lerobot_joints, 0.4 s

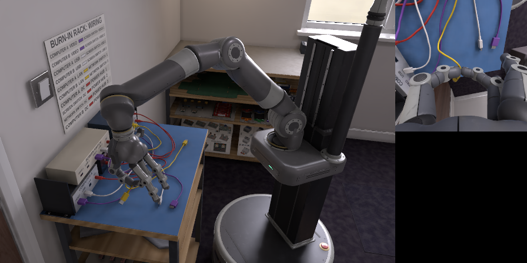R joints 11 40 29 71 -41 92 -147, 688 88 91, -7 7 -99, -71 69 10, 0, tips 0 -12 159, 30 95 176, 0 8 162, -30 95 176. Torso joints 556. Base. Camera 811 855 756, -34 -78 -52, -92 38 3
{"j1.pos": 11.4, "j2.pos": 39.8, "j3.pos": 29.4, "j4.pos": 70.5, "j5.pos": -41.0, "j6.pos": 91.9, "j7.pos": -147.1, "grip.pos": 0, "thumb_x.pos": 0.0, "thumb_y.pos": -12.2, "thumb_z.pos": 159.3, "index_x.pos": 30.3, "index_y.pos": 94.7, "index_z.pos": 176.1, "middle_x.pos": 0.0, "middle_y.pos": 8.3, "middle_z.pos": 161.9, "ring_x.pos": -30.3, "ring_y.pos": 94.6, "ring_z.pos": 176.2, "t1.pos": 555.9, "forward.pos": 0.0, "left.pos": 0.0, "turn_left.pos": 0.0}

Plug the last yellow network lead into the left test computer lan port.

{"j1.pos": 11.4, "j2.pos": 39.4, "j3.pos": 29.3, "j4.pos": 70.1, "j5.pos": -41.1, "j6.pos": 92.9, "j7.pos": -147.7, "grip.pos": 0, "thumb_x.pos": 0.0, "thumb_y.pos": -5.9, "thumb_z.pos": 155.5, "index_x.pos": 30.3, "index_y.pos": 94.8, "index_z.pos": 176.1, "middle_x.pos": 0.0, "middle_y.pos": -2.7, "middle_z.pos": 154.9, "ring_x.pos": -30.3, "ring_y.pos": 94.7, "ring_z.pos": 176.1, "t1.pos": 532.9, "forward.pos": 0.2, "left.pos": 0.0, "turn_left.pos": 0.0}
